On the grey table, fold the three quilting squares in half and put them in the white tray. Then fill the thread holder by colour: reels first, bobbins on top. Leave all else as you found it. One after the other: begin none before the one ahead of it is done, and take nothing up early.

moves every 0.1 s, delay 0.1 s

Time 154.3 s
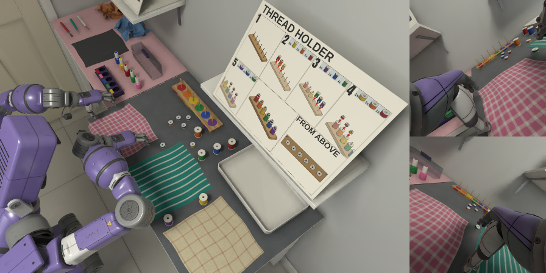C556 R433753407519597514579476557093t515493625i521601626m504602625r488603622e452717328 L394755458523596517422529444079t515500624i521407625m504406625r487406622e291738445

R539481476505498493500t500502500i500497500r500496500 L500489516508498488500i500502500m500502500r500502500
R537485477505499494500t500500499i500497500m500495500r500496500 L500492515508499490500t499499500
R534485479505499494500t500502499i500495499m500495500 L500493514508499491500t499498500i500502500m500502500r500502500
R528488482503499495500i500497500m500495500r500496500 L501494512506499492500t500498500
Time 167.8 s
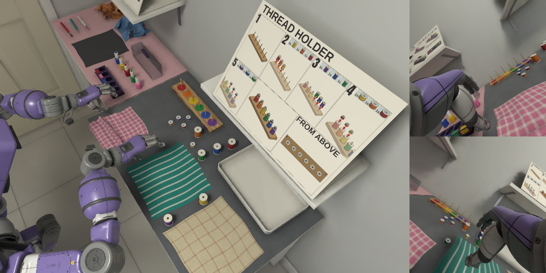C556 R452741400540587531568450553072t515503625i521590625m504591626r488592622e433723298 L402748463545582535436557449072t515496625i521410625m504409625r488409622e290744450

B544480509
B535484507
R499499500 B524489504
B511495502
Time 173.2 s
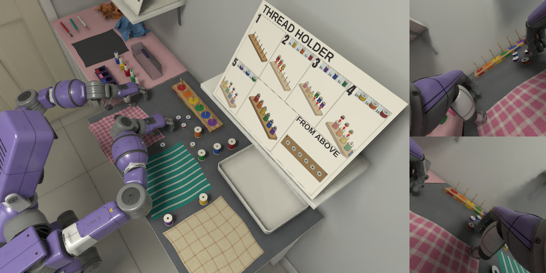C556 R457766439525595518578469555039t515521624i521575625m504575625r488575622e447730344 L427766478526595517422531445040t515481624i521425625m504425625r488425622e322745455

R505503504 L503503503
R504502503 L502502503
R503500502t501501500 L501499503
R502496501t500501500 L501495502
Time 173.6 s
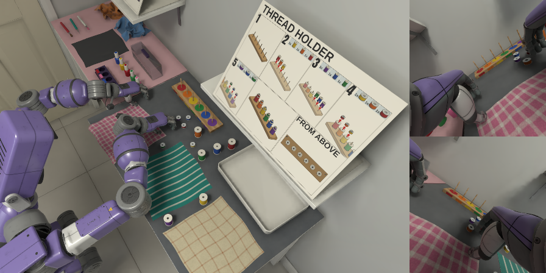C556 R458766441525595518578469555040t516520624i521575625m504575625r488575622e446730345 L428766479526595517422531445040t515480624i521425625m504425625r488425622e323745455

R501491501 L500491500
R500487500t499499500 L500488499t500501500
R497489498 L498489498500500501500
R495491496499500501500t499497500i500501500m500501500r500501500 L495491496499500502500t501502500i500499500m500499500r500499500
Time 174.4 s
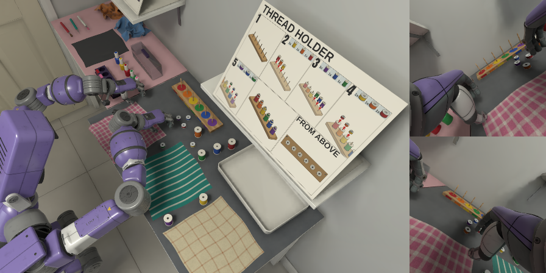C556 R455759438522596515579473556043t515518624i521576625m504576625r488576622e446726344 L424759477523596516421527444043t515482624i521424625m504424625r488424622e322742456

R478493485496499505500t500497500i500503500m500502500 L478493484496499506500t500503500i500498500r500498500e488490500
R476493483495499506500m500502500r500502500 L476493484496499506500i500498500m500498500r500497500
R477494483495500506500t500496500i500504500m500504500r500504500 L477494484496500506500t500503500i500496500m500497500r500496500
R477495484496500506500t500498500i500502500m500502500r500503500 L478495484496500506500i500497500r500498500
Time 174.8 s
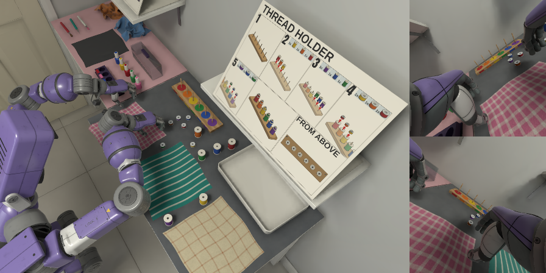C556 R445756431515598510580482558049t515515624i521579625m504579625r488579622e447723342 L415756470515598511420518443049t515485624i521422625m504421625r488421622e317738456

R479496486496499505500t500495500i500504500m500504500r500505500 L480495485496500506500t500505500i500495500m500495500r500496500
R481496487496499505500t500498500i500502500m500502500r500502500 L481496486496500505500t500502500i500498500m500498500r500498500
R485497489497500504500t500494500i500506500m500506500r500506500 L485497489497500504500t500506500i500495500m500494500r500494500
R488498491498500503500 L488498492498499503500m500496500
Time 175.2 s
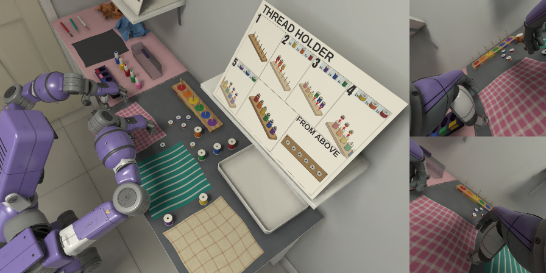C556 R436754425507600505580491559057t515511624i521583625m504583625r488584622e447721341 L406754463507600505419509442057t515489624i521417625m504417625r488417622e313737455

R493499495 L494499495
L498500498499500501500
hold
hold
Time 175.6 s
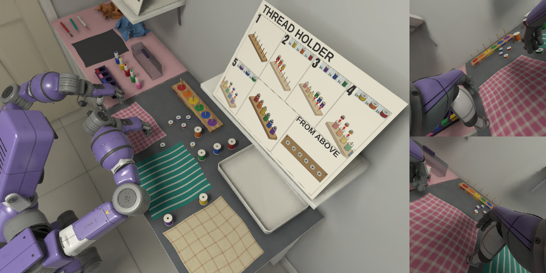C556 R432753422505600503581494559066t515507624i521587625m504587625r488588622e447720341 L402753461505600503419506441065t515493624i521413625m504413625r488412622e311736455

R500504500 L500504499
R500508499499499501500 L500508497500499501500i500499500m500499500
R500512498499498501500 L499512496499498501500
R501514497499497501500 L499514495499497501500
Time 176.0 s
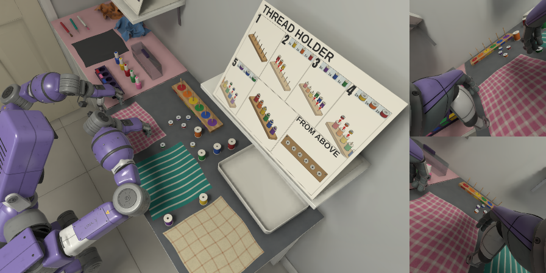C556 R432755422504600503580495559066t515507624i521587625m504587625r488588622e447721340 L402755460504600503420505441066t515494624i521413625m504413625r488412622e312737455

R500516497 L499516495
R500516497500498501500t500499500i500501500m500501500 L500516495500498501500t500501500r500499500
R500514498500498501500 L499514496
R501512498 L499512497499499501500e498500500
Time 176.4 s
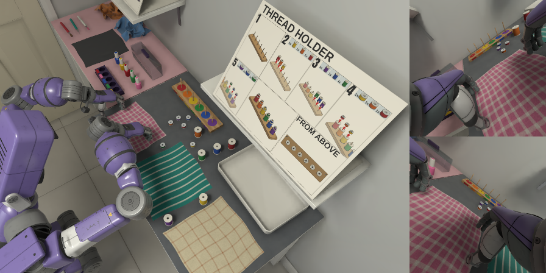C556 R432761421503600502578496562066t515506624i521587625m504587625r488588622e449724339 L402761458503600502422503438067t515494624i521413625m504412625r487412622e311739455

R500509499 L500509499
R500508500 L500507500
R500506500 L500506500
R500506500 L500507500
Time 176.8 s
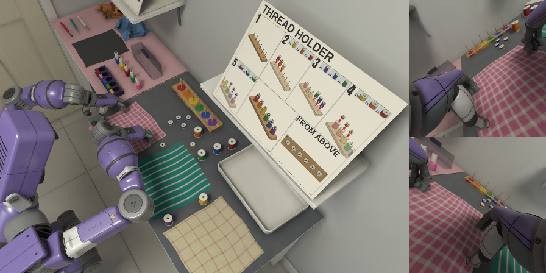C556 R433765420503600502578497563067t515506624i521588625m504588625r488588622e450727338 L402765457502600501422502437067t515494624i521413625m504412625r487412622e310739455

R500505500 L500506500
R500505500 L500505500
R500503500
R500502500 L500502500
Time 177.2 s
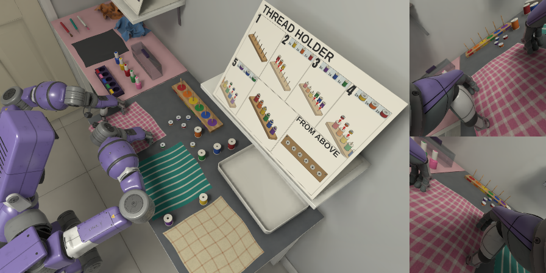C556 R433768420503600502578497563068t514506624i521588625m504588625r488588622e450728338 L402768457502600501422502437067t515494624i521413625m504412625r487411622e310740455

hold
Rt501500500 Lt501500500
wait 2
R501502501t501503500i500498500m500499500r500496500 L501502500t501498500i500501500m500501500r500501500
Rt501507500i500496500m500498500r500494500
R501502501t500501500i500499500m500499500r500497500 L502502501i500502500r500505500
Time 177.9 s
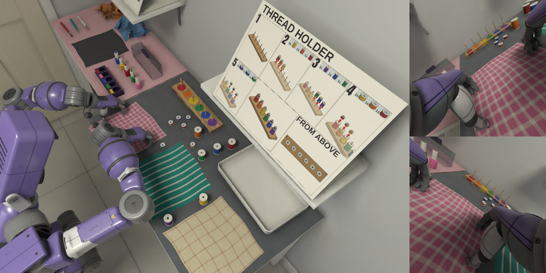C556 R433768420502600502578497563067t515505624i521587625m504588625r488586622e450728338 L402768457502600501422502437067t514495624i521413625m504413625r487412622e310740455

R502502501t501507500i500498500m500498500r500497500 L502501502501500499500t501492500i500505500m500502500r500507500
R503502502t501512500i500495500m500497500 L502501502t501486500i500507500m500503500
R503502502t501517500i500493500m500496500 L502502502t501484500i500507500m500504500
R503502503i500494500m500496500r500498500 L503502502t501485499i500507500m500505500r500503500
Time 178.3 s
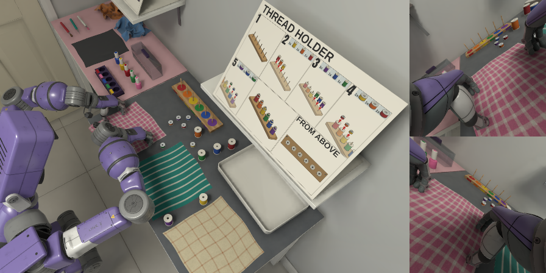C556 R433768421502600502578497563060t515508624i521582625m504585625r488582622e450728338 L402768458502600502422503437058t515490624i521419625m504415625r488419622e310740455

Rt501515499i500494500m500495500r500496500 L503502503t501486499i500506500m500505500r500504500
R503503503t501513498i500494499m500494499r500494500 L503502503t501487498i500506499m500506499r500506500
R504503503t501513498i500494499m500494499r500494500 L503502503t501490499i500506500m500506500r500506500
R504502503t501512498i500495499m500494499r500494500 L503502503t501491499i500506500m500506500r500506500
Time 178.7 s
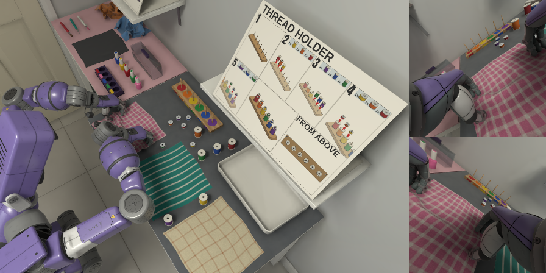C556 R434768421502600502578497563044t515518624i521575625m504579625r488578622e450728339 L403768458502600502422503437040t515479624i521426625m504421625r488423622e311740455

R504502502t501510499i500496500r500495500 L503501503m500505500r500506500
R504502502t500508499i500496500m500496500r500495500 L503501502t500492499i500504499m500505499r500505500
R504501502500500499500t500507499i500496500m500496500r500496500 L503501502501500499500t500496500r500505500
R503501503t500507499i500496500m500496500r500496500 L503501502t500496500i500503500m500503500r500504500
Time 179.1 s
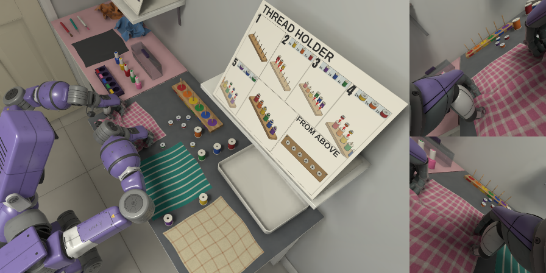C556 R435768422502600502578497563028t516528623i521569624m504572624r488570622e450729339 L404768459502600502422503437025t516470623i521433624m504429624r488431622e312741455

R503501503t500507499i500496500m500496500r500497500 L503501502t500498500r500503500
R503501502t500505499i500496499m500497500r500496500 L503501503t500493498i500504500m500503500r500503500
R503501502t500504499i500497499m500497500r500496500 Lm500503500r500503500
R502500501501500499500t499492502i500504501m500502501r500500499 L502501502t501493498i500504499m500504499
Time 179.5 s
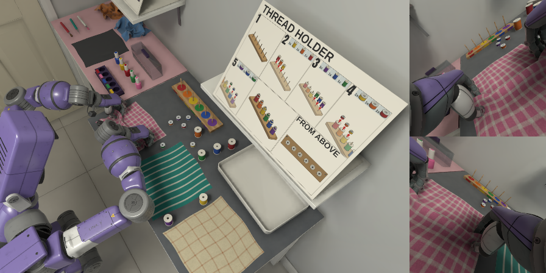C556 R436768423503600502578497563016t516534622i521564624m504568624r488566622e450729339 L405768460503600502422504437018t515467622i521437624m504432624r488435622e313741455

R501500501t500496502i500502501m500501501r500498500 Lt500496500m500503500r500502500
R501501501t500502500i500498500m500499500 L502500501t500497500i500503500r500502500
R501501501t501508498i500494499m500497499 Lm500502500
Rt500496501i500501501m500499500r500503500 L501500501t500500501r500503500
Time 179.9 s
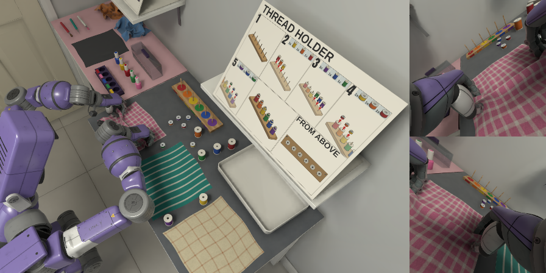C556 R437768424504600503578495563018t515533623i521564624m504567625r488563622e450729339 L406768461503600503422504437009t516462622i521440624m504435624r488438622e313741455

R501501501t499493502m500499501 Lt500502501i500499500m500501500
Rt499491502 Lt500503502i500499501r500503500
Rt499491502 Lt499504501
Rr500499500 Li500499501m500500501
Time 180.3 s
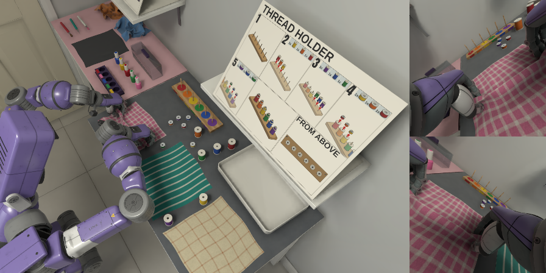C556 R437768424504600503578495563018t515533623i521566626m504566625r488567622e450729339 L406768461503600503422504437010t516463623i521440625m504437624r488441622e313741455

Rt499492502 L500501500t499505501i500498500m500499501r500497500
Rt499491502 Lt499507501i500496500r500493500
Rt499491502 Li500496500m500498500r500493500
Rt499491502 Lt499508501
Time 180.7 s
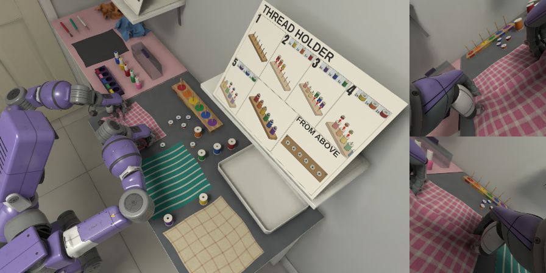C556 R437768424504600503578495563020t515530624i521566626m504566625r488566622e450729339 L406768461503600503422504437015t515466623i521437625m504436625r488437622e313741455

Lt500507501
Rt499491502 Lt500508501
Lt500507502
Lt500507502
Rt499491501 Lt500505501r500501500
